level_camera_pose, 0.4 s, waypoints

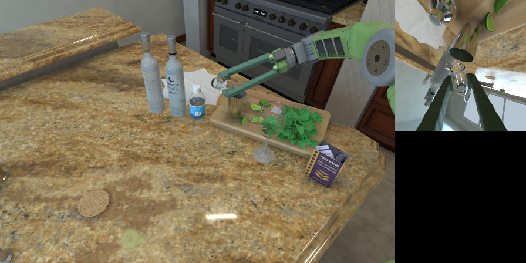R 89 537 797, -90 43 -2, 24 45 -86, 45. Camera 738, -2 70 72, 100 3 0
R522634449410543498524545414045

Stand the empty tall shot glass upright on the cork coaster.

R520636448420559503533548419037
